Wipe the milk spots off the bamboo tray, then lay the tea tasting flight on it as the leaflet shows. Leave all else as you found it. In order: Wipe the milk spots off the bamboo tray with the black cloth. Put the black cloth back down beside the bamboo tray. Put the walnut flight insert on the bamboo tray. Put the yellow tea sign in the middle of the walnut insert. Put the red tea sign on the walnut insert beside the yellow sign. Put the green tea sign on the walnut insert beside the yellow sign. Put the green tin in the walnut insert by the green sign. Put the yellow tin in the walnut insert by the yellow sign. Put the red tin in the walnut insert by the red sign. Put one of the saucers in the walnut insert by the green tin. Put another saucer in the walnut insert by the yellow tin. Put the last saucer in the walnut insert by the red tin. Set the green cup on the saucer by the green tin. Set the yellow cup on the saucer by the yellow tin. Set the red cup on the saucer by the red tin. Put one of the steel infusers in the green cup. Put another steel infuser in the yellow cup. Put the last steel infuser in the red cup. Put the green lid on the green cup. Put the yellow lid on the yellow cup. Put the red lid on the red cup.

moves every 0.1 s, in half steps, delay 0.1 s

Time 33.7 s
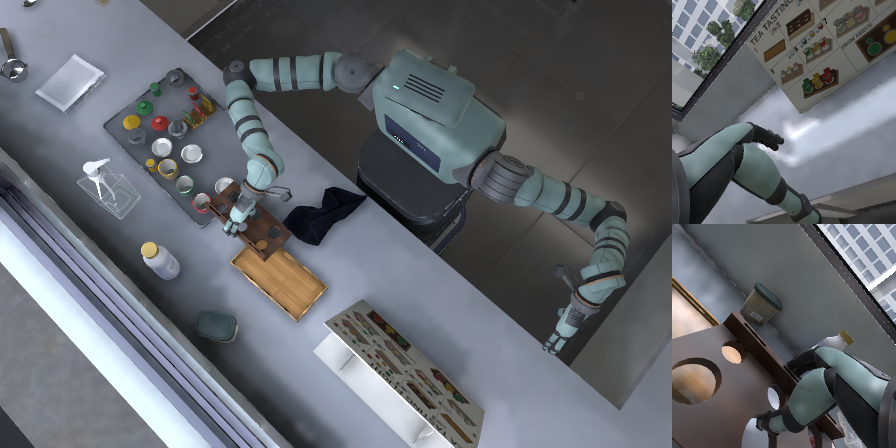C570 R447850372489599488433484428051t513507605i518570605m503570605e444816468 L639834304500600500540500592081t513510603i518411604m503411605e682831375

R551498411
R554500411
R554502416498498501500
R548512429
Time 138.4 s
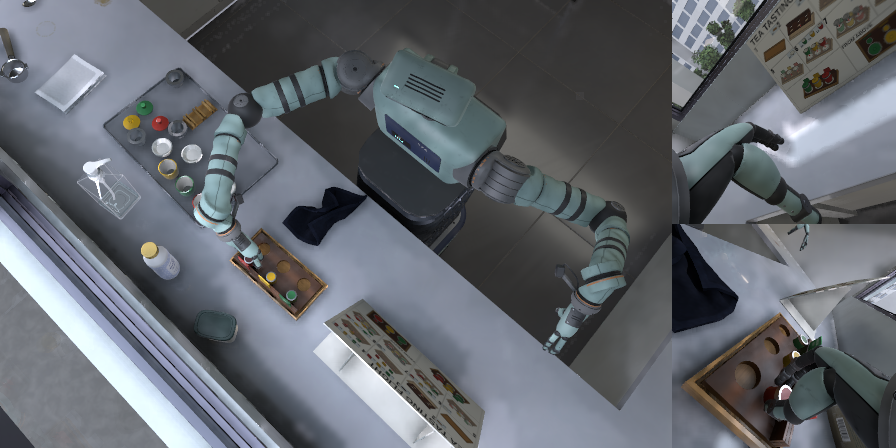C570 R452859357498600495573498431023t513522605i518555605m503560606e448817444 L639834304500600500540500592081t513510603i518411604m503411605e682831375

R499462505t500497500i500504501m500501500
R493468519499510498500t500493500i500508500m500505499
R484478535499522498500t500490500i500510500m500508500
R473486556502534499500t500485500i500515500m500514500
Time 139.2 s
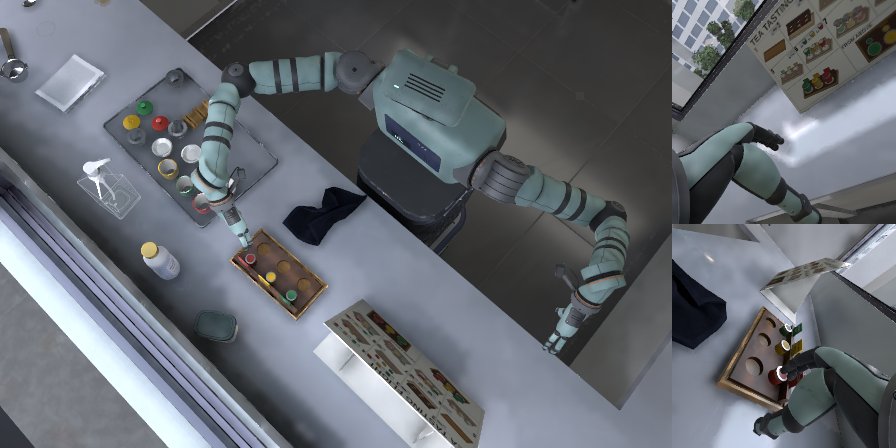C570 R445851370498600496549497413062t513503605i518577606m503578606e444810465 L639834304500600500540500592081t513510603i518411604m503411605e682831375

R462498579502550496500
R463498578502550496500
R463498578502550499500
R463498578502548499500
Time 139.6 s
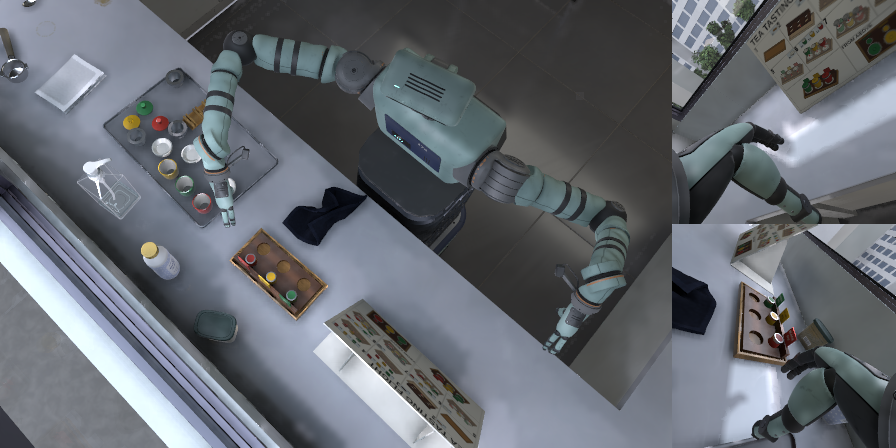C570 R436851389499600498508498400067t513500605i518579606m504579606e446803484 L639834304500600500540500592081t513510603i518411604m503411605e682831375

R464498576502546496500
R469498565502542496500
R476498552502534499500
R482498536502524499500
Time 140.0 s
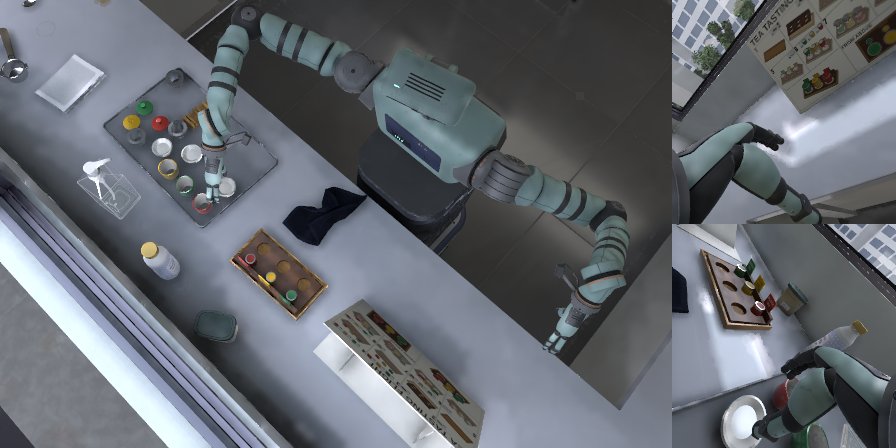C570 R428851405500600499473499404067t513500605i518579606m504579606e451796498 L639834304500600500540500592081t513510603i518411604m503411605e682831375

R489498525502514499500
R496498512501506502500
R500496504
R501496502500500500500
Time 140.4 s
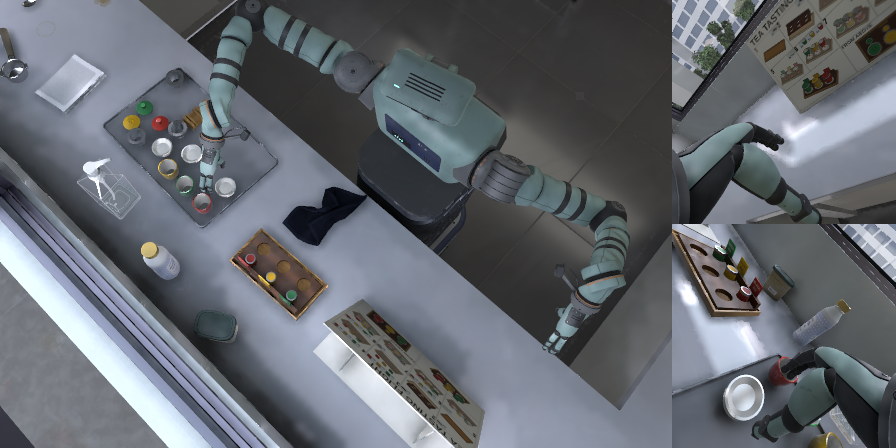C570 R425851410500600499461500408067t513500605i518579606m504579606e454794502 L639834304500600500540500592081t513510603i518411604m503411605e682831375

hold
hold
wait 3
R503498501
hold
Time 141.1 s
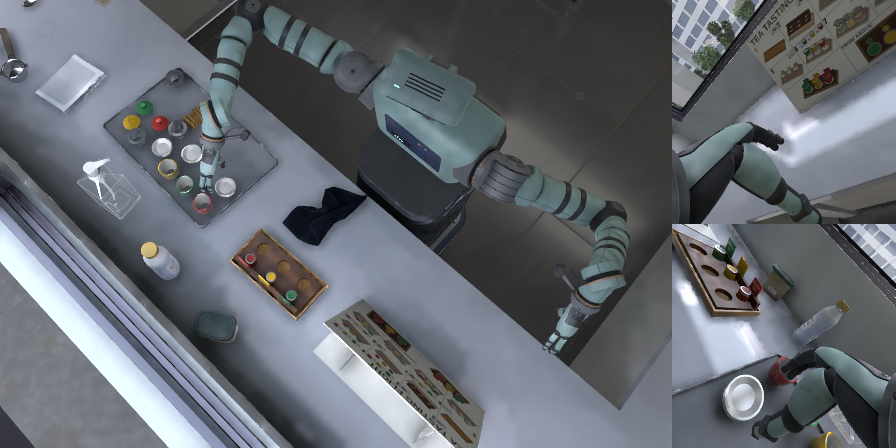C570 R425851410500600500461500408067t513500605i518579606m504579606e454794502 L639834304500600500540500592081t513510603i518411604m503411605e682831375

hold
hold
R508506498
R516516495
R522528494
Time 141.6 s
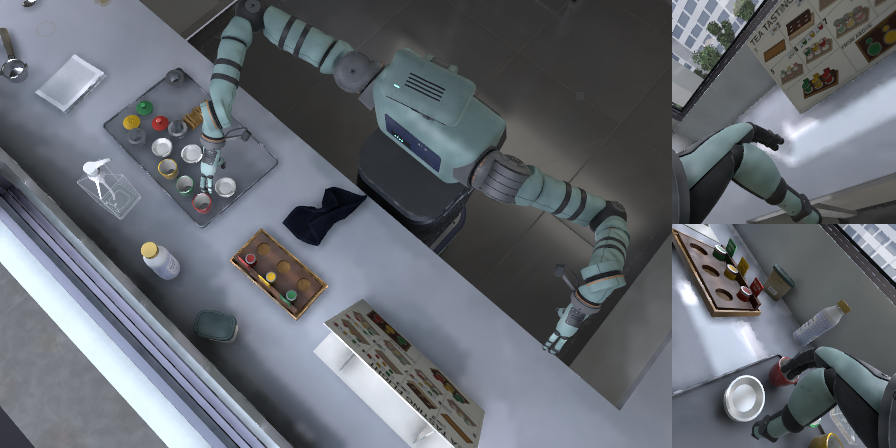C570 R426852410500600499461500408067t513500605i518579606m504579606e453795502 L639834304500600500540500592081t513510603i518411604m503411605e682831375

R524536493
R517536497
R509534499t500502500i500498500m500498500
R504526500i500499500m500500499
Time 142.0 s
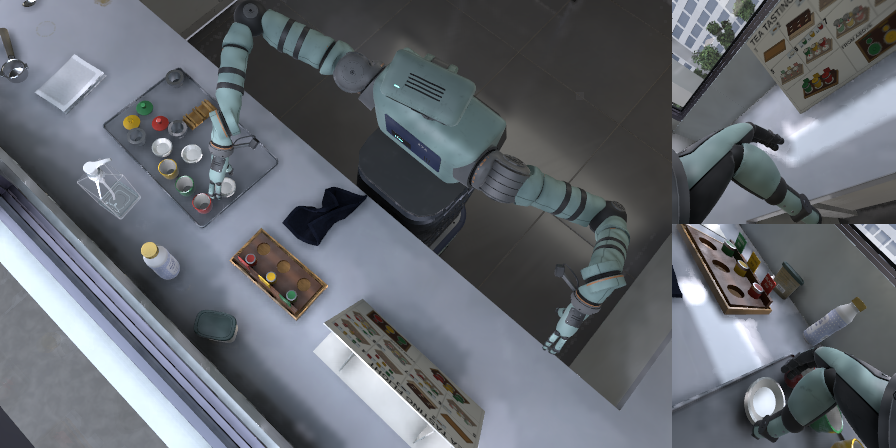C570 R430859408500600500461500408067t513500605i518579606m504579606e452797500 L639834304500600500540500592081t513510603i518411604m503411605e682831375

R501518502t500507500i500496500m500498499
R501508502t499500500i500501500m499500500
Rt500504500i500497500m500498500
Rt500498500i500500499
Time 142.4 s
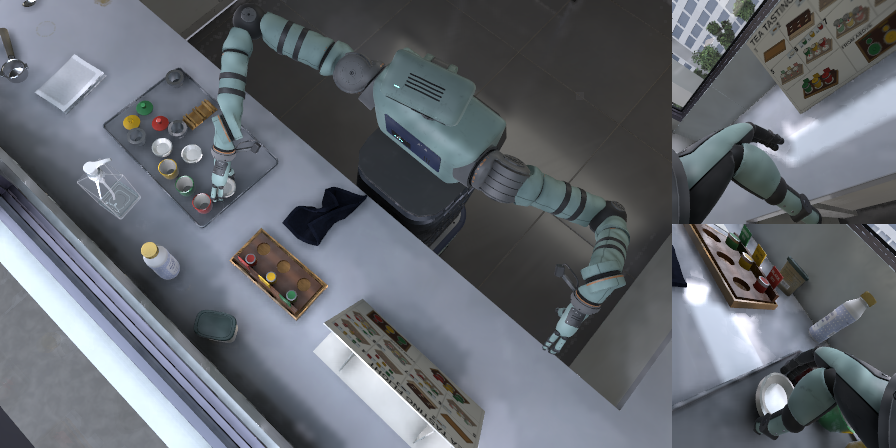C570 R431864408500600499461500408061t513503605i518577606m504578605e452799500 L639834304500600500540500592081t513510603i518411604m503411605e682831375

Rt500502500i500499500m500497500
Rt500507500i500494500m500493500
Rt500510500m500490500
Rt500498500i500495500m500495500
Ri500499500m500501500
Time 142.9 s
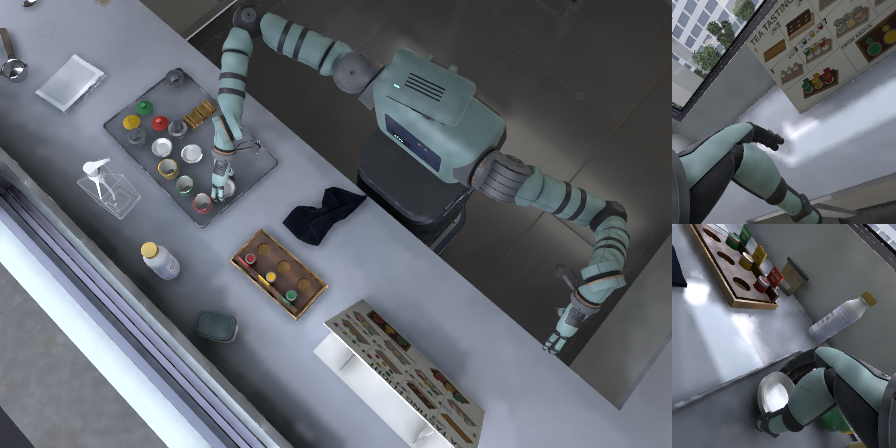C570 R431864408500600499461500408053t513507605i518572605m504572605e451799500 L639834304500600500540500592081t513510603i518411604m503411605e682831375

Rt500504500i500499500m500499500
Rt500510500i500496500m500498500
Rt500514499i500494499m500496499
Rt500511499
Rt500511499i499493499m500495499
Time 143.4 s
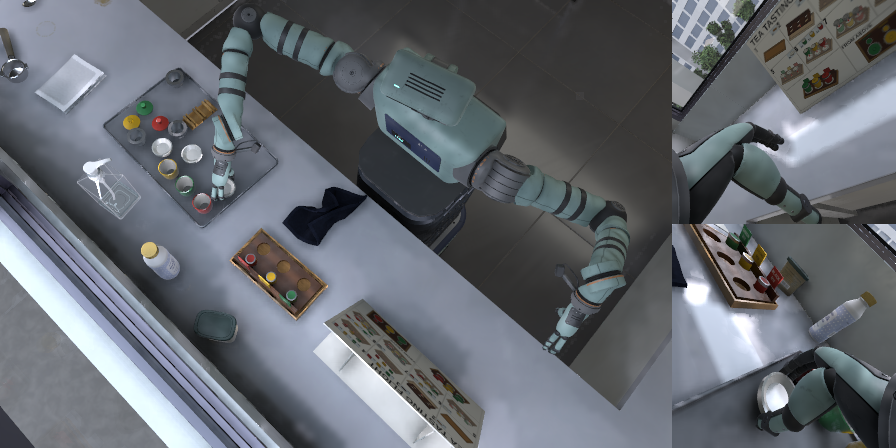C570 R431864408500600499461500408051t513507605i518570605m503572605e451799500 L639834304500600500540500592081t513510603i518411604m503411605e682831375

Ri499493500
hold
hold
R503480501
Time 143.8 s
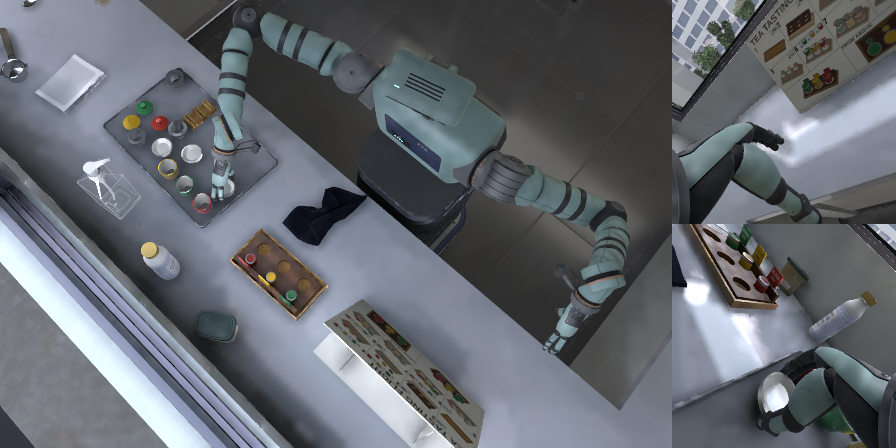C570 R431864408500600499461500408051t513507605i518570605m503572605e451799500 L639834304500600500540500592081t513510603i518411604m503411605e682831375

R508462493
R526456473500494500500
R544458450502488499500
R559470431500484500500e476506442
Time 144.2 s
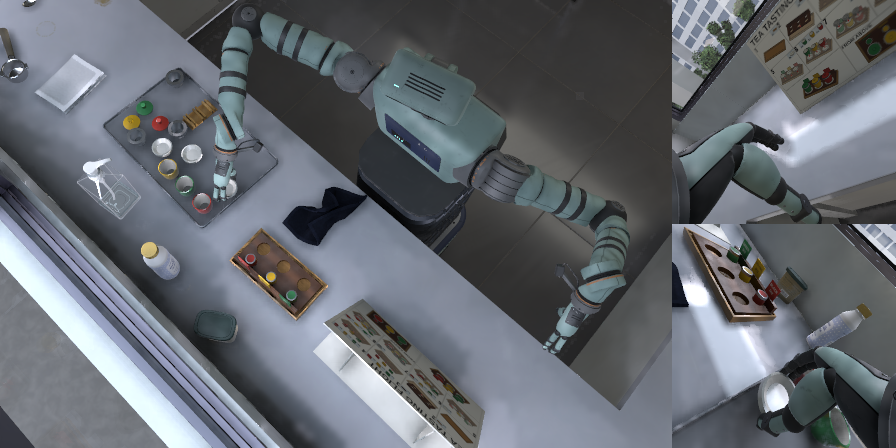C570 R434857404500600500464500407051t513507605i518570605m503572605e451798499 L639833304500600500540500592081t513510603i518411604m503411605e682831375

R567484422500482500500
R571492420500482500500
R572494419500482500500
R573492420498482501500
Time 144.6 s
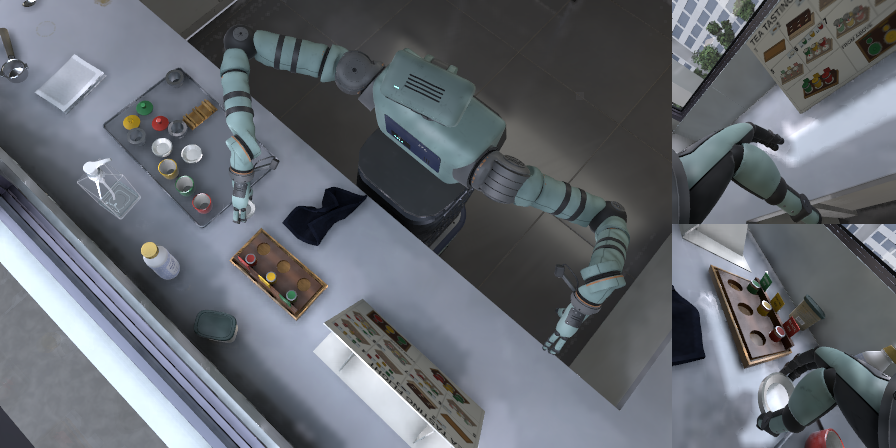C570 R449854386500600501476501403051t513507605i518570605m503572605e446801484 L639834304500600500540500592081t513510603i518411604m503411605e682831375

R572492421498482501500
R571492420500482500500
R571494420499482498500
R571494420497482499500
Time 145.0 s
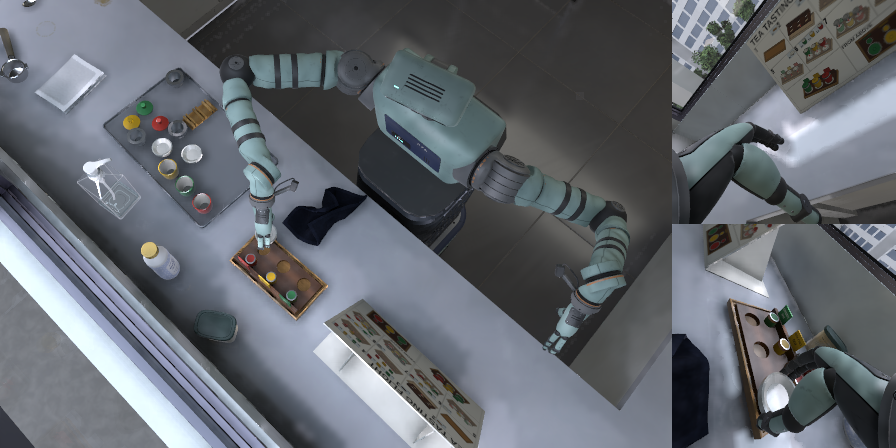C570 R465853368500600501490501401051t513507605i518570605m503572605e444805464 L639834304500600500540500592081t513510603i518411604m503411605e682831375

R572492421498482501500
R570494422498482501500
R568496424497482499500
R560506433497484499500
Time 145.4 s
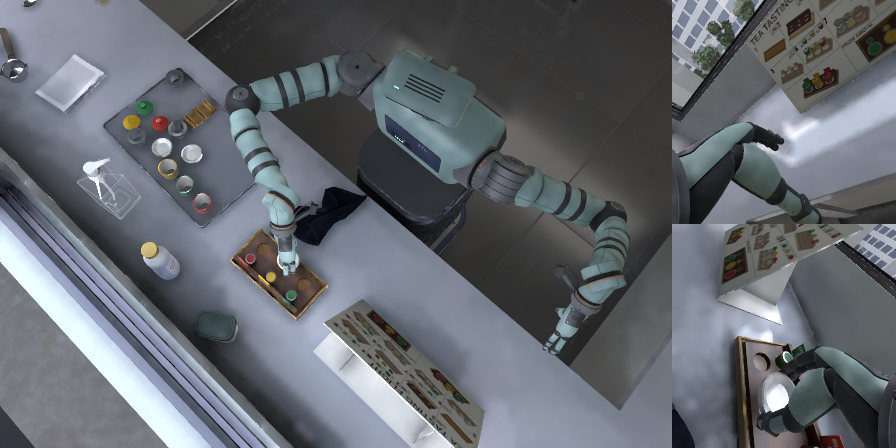C570 R480853350500600501503501400051t513507605i518570605m503572605e448807443 L639834304500600500540500592081t513510603i518411604m503411605e682831375

R546518449498488501500
R525524471
R508522490497498499500
R501512502
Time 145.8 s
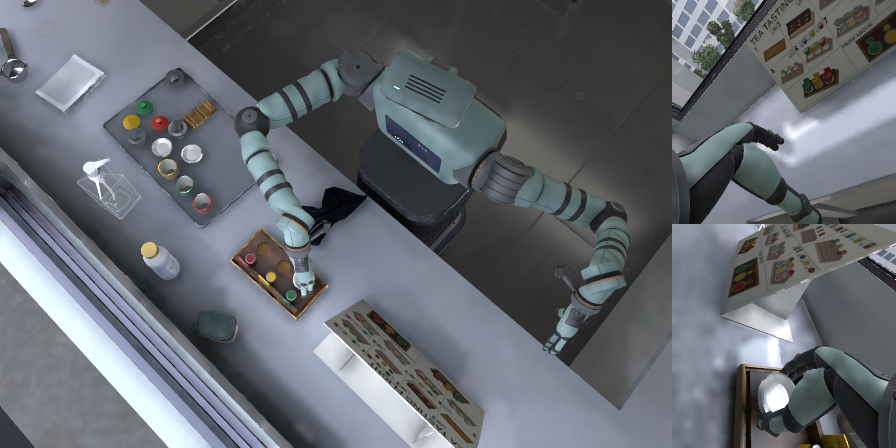C570 R489857340499600501511501401051t513507605i518570605m503572605e454811430 L639834303500600500540500592081t513510603i518411604m503411605e682831375

hold
hold
hold
hold
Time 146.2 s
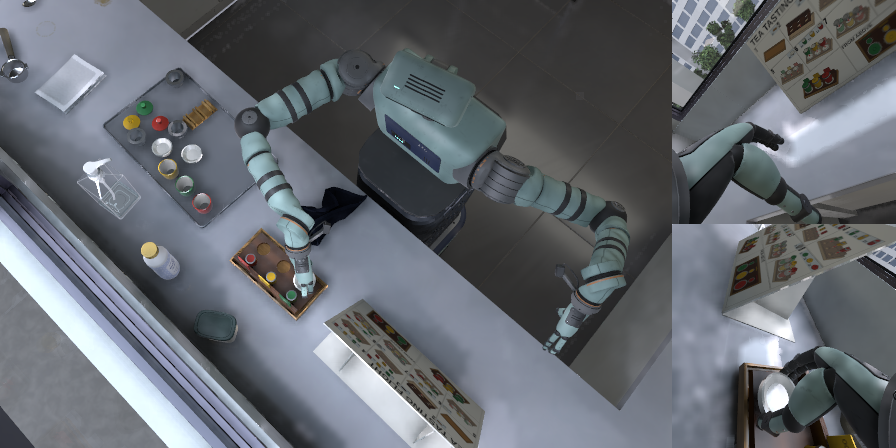C570 R489859340500600500511500401051t513507605i518570605m503572605e454812430 L639834304500600500540500592081t513510603i518411604m503411605e682831375

hold
R498496504
hold
hold
hold
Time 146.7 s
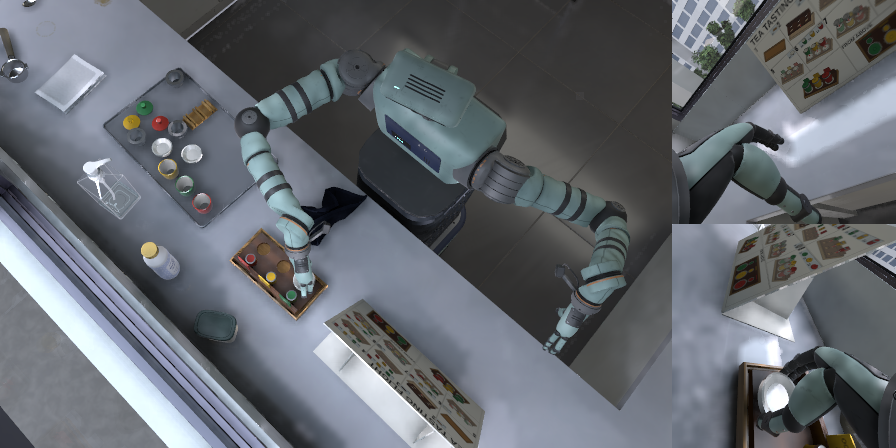C570 R489858340500600500511500401051t513507605i518570605m503572605e454812430 L639834304500600500540500592081t513510603i518411604m503411605e682831375

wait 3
R498498501
R498500497
R500502496
R501504497
R499506498
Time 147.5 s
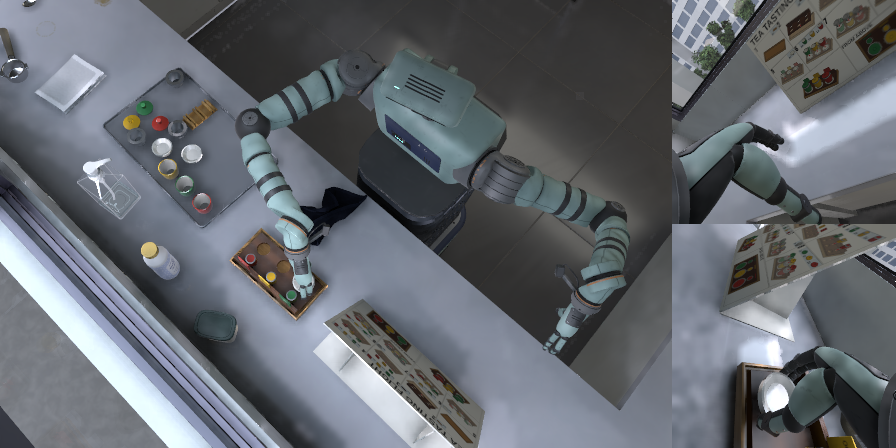C570 R488859339500600500511500401051t513507605i518570605m503572605e455813430 L639834304500600500540500592081t513510603i518411604m503411605e682831375

R498508501
R499508503
R500508504
R499506503
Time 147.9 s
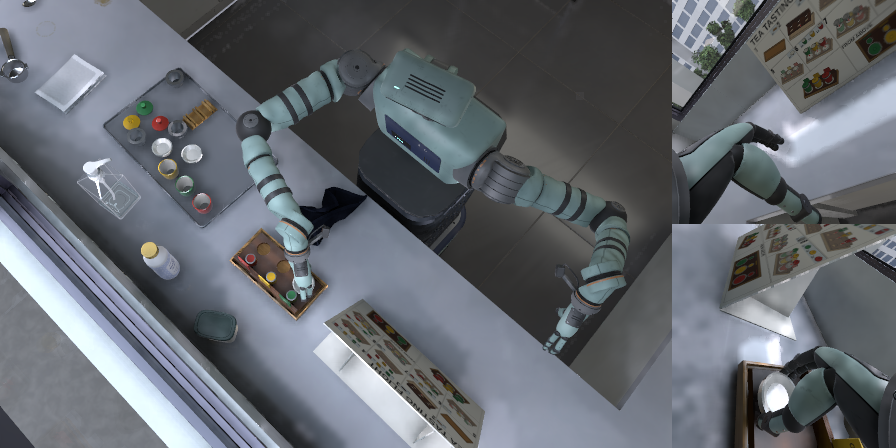C570 R488861338500600500511500401051t513507605i518570605m503572605e455814429 L639834304500600500540500592081t513510603i518411604m503411605e682831375

R499500503
hold
hold
Rt501508500i500496500m500497500
R499496503t500502500i500499500m500499500
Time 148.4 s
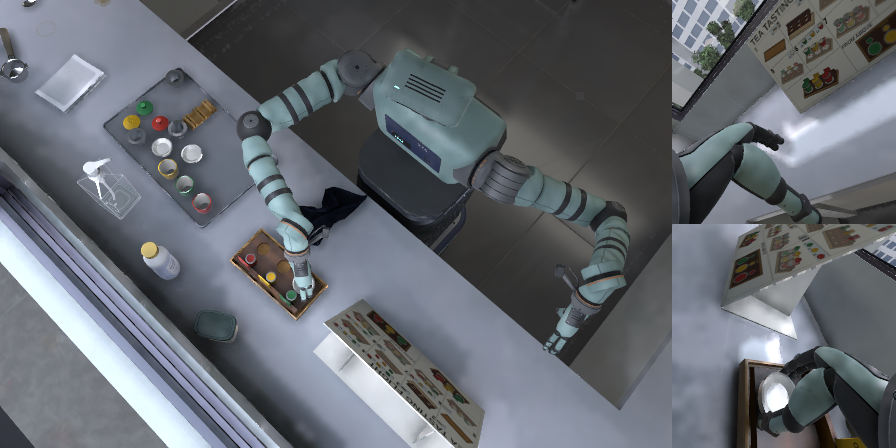C570 R488862339500600500511500401052t513507605i518570605m503572605e455815429 L639834304500600500540500592081t513510603i518411604m503411605e682831375

Rt500499500i500501500m500501500
R501494502t500499500i500501500m500501500
R501482502t500498500i500502500m500502500
R500470504t500499500i500501500m500501500
R495464510t500496500i500504500m500504500
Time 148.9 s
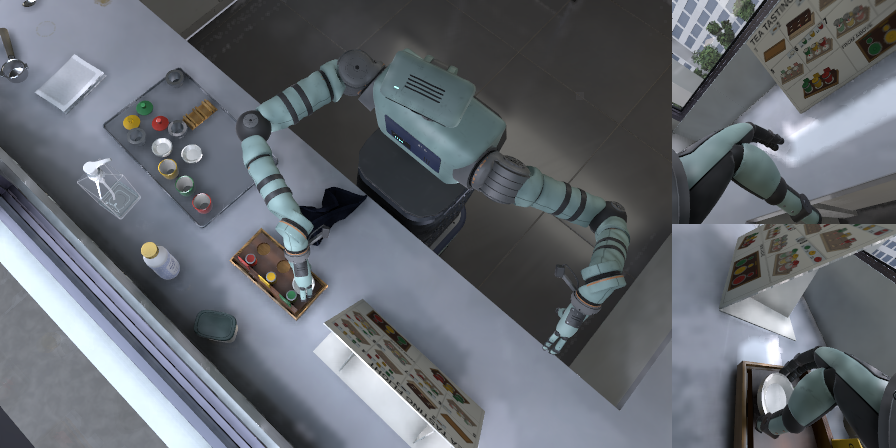C570 R488860338500600500511500401055t513505605i518572605m503574605e455814429 L639834304500600500540500592081t513510603i518411604m503411605e682831375

R487464517t500492500i500510500m500508500
R467474539500502500500i500509500e480478536
R447484560
R434490573500504500500
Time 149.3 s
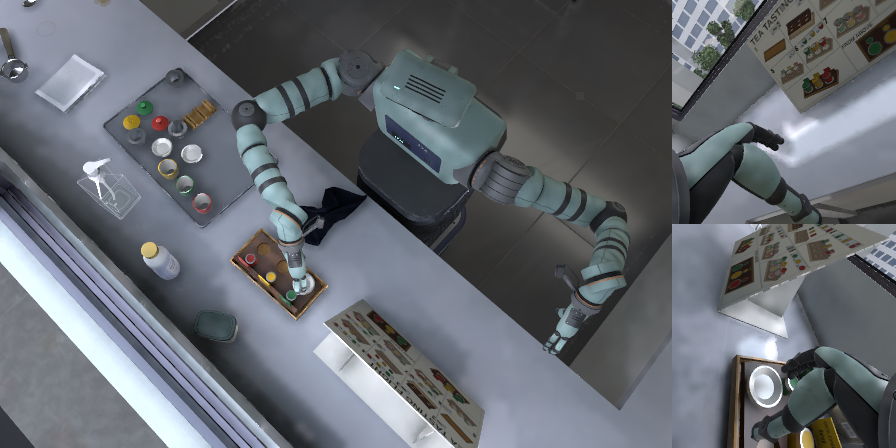C570 R483854344499600500510500401071t513498605i518581605m503581605e452809434 L639834304500600500540500592081t513510603i518411604m503411605e682831375

R427494580
R426494582502504499500
R427494584502504499500
R426496582502504499500
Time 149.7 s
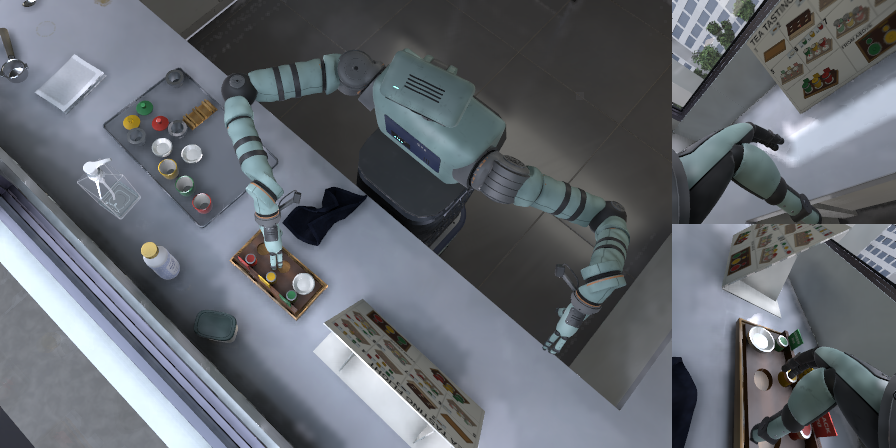C570 R469853359500600500508500400072t513497604i518581605m503582605e445808453 L639834304500600500540500592081t513510603i518411604m503411605e682831375

R426496582502504499500
R426496582502504499500
R426494582500504500500
R426494582500504500500
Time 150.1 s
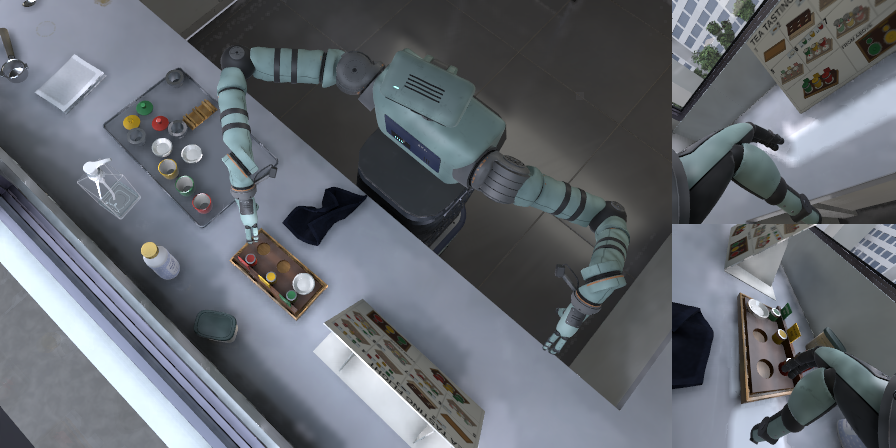C570 R451853379500600500504500400072t513497604i518581605m503582605e444806473 L639834304500600500540500592081t513510603i518411604m503411605e682831375

R426494582503504501500
R428496581503504501500
R428496581500504500500
R428494581500504500500
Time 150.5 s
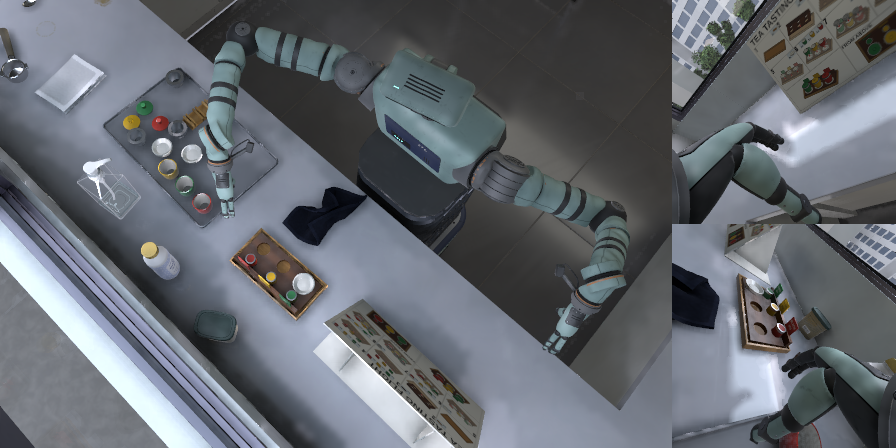C570 R435852396500600500501500400072t513497604i518581605m503582605e447803489 L639834304500600500540500592081t513510603i518411604m503411605e682831375

R426494582500504500500
R427494580500504500500
R427494580503504501500
R428494581503504501500
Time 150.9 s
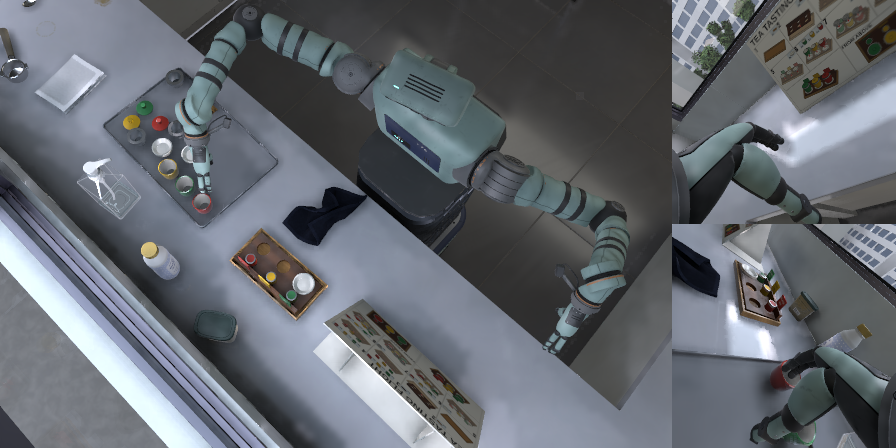C570 R418851414500600500498500400072t513497604i518581605m503582605e451800500 L639834304500600500540500592081t513510603i518411604m503411605e682831375

R431494579500504500500e509490515
R438494571500504500500e504494507
R447496560501504502500e502498503
R464498541
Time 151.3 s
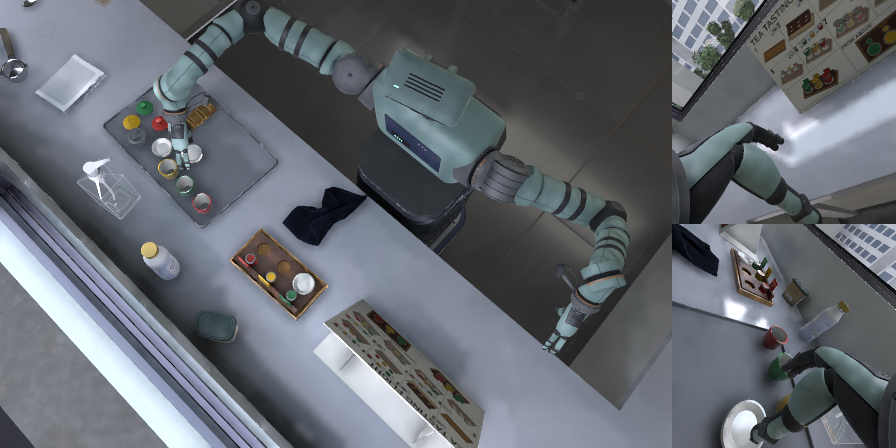C570 R405850428501600500496500400072t513497604i518581605m503582605e454798504 L639833304500600500540500592081t513510603i518411604m503411605e682831375

R478496525501502502500
R491498512
hold
R501496502
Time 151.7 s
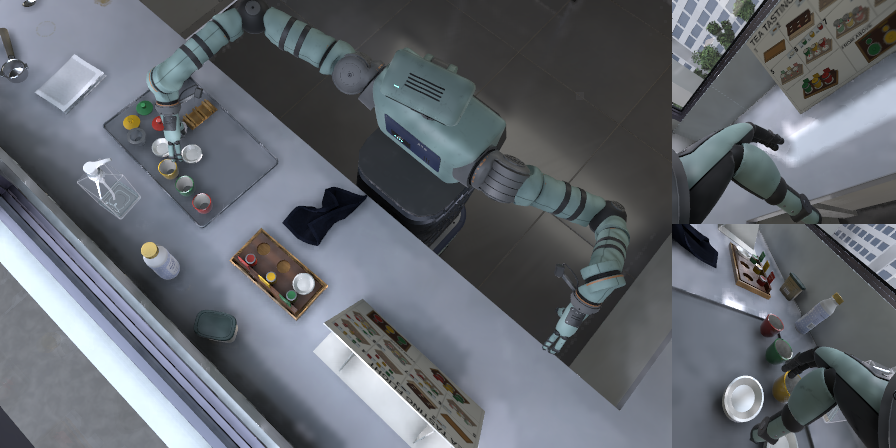C570 R399851435500600500495500400072t513497604i518581605m503582605e454798504 L639834304500600500540500592081t513510603i518411604m503411605e682831375

hold
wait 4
R504498500
hold
hold
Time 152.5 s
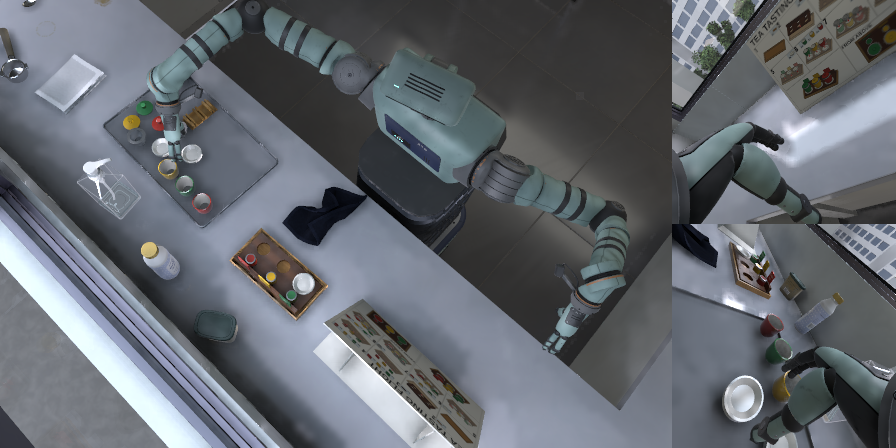C570 R399851434500600500494500400072t513497604i518581605m503582605e454798504 L639834304500600500540500592081t513510603i518411604m503411605e682831375

hold
R508506502
R517516501
R524528502
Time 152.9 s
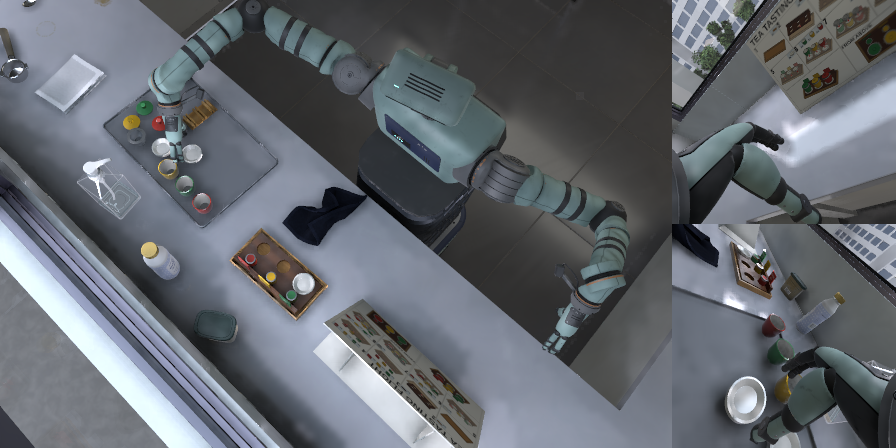C570 R401852434500600500495500400072t513497604i518581605m503582605e454798504 L639834304500600500540500592081t513510603i518411604m503411605e682831375

R527536502499500498500
R518536503
R508534502t500503500i500497500m500497500
R504528500t500505500i500495500m500495500
